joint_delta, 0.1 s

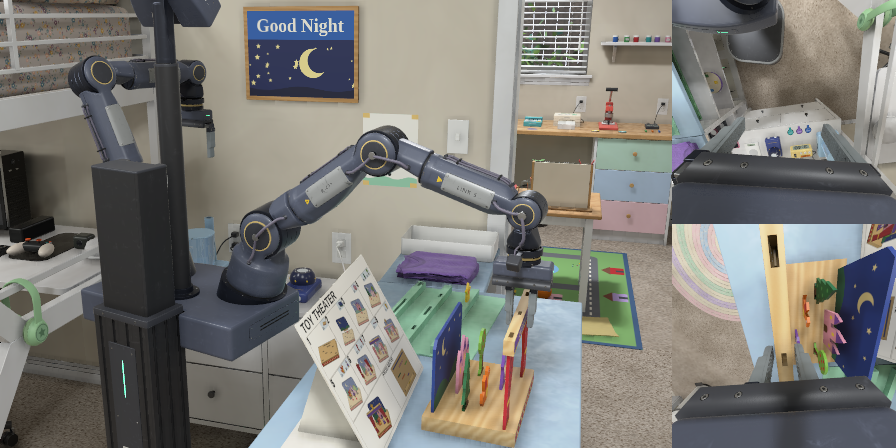R joints 83 34 -2 53 -1 73 -95, 111 -771 204, 0 0 -100, -17 98 0, 29. L joints -3 -3 5 97 -20 89 8, 351 273 411, 0 0 -100, 0 100 0, 110. Torso joints 571. Base. Camera -1258 -1175 789, 82 50 -27, 52 -86 0

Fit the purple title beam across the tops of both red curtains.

R500501500499500500500505 B500500500
